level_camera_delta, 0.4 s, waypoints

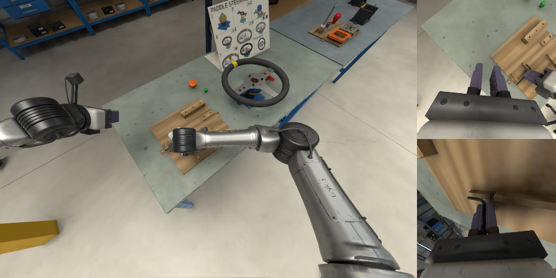R -129 536 259, -32 86 39, 55 50 -67, 4. L -330 384 284, 14 76 63, 98 0 -21, 19. Base. Head 0 63. Camera 567, 0 89 45, 100 0 0

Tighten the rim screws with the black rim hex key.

R554444544483456478496 L500500500 B500500500
